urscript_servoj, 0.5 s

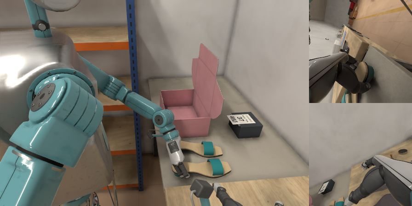R joints -49 30 62 133 88 -43 54, 314 -448 296, 65 65 -39, 67 -73 -11, 96, tips 15 -12 123, 21 106 124, 4 106 125. L joints 47 2 -78 72 62 -41 -63, 399 -150 19, 38 -20 -90, 40 92 -3, 40, tips 15 -17 124, 21 -71 125, 4 -73 125. Torso joints 388. Base. Camera 39 -568 664, 41 75 -52, 88 -48 0
servoj([-0.8532, 0.5200, 1.0874, 2.3157, 1.5305, -0.7437, 0.9374]) # right
rq_move(0) # right
set_thumb([0.015, -0.012, 0.123]) # right
set_index([0.021, 0.106, 0.124]) # right
set_middle([0.004, 0.106, 0.125]) # right
servoj([0.8288, 0.0413, -1.3698, 1.2609, 1.0797, -0.7091, -1.1040]) # left
rq_move(149) # left
set_thumb([0.015, -0.017, 0.124]) # left
set_index([0.021, -0.071, 0.125]) # left
set_middle([0.004, -0.073, 0.125]) # left
set_torso([0.388])
set_base([0.000, 0.000, 0.0000])

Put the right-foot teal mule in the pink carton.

servoj([0.8346, 0.0671, -1.3662, 1.3339, 1.0441, -0.7386, -1.0441]) # left
rq_move(198) # left
set_thumb([0.018, -0.049, 0.116]) # left
set_index([0.020, -0.050, 0.119]) # left
set_middle([0.004, -0.061, 0.122]) # left
